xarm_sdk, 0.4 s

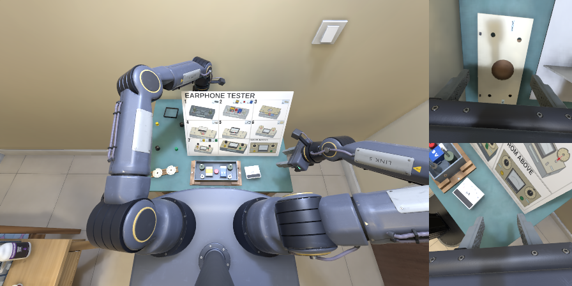R 307 -272 895, 23 35 -91, 84 -55 0, 53. L 629 53 831, 0 0 -100, -100 0 0, 100. Base. Head 0 63. Camera 36 -1 1562, 45 0 -89, 0 -100 0
right.set_servo_cartesian([306.7, -271.6, 894.5, -179.9, -24.9, 56.8])
right.set_gripper_position(408)
left.set_servo_cartesian([629.1, 53.3, 830.5, 179.8, 0.2, -90.3])
left.set_gripper_position(770)
base.move(0.0, 0.0, 0.0)
head.move(0.0, 63.0)

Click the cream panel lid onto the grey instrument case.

right.set_servo_cartesian([306.8, -271.6, 894.6, -179.9, -24.9, 56.8])
left.set_servo_cartesian([629.3, 52.9, 801.0, 179.9, 0.2, -90.3])
base.move(0.1, 0.0, 0.0)
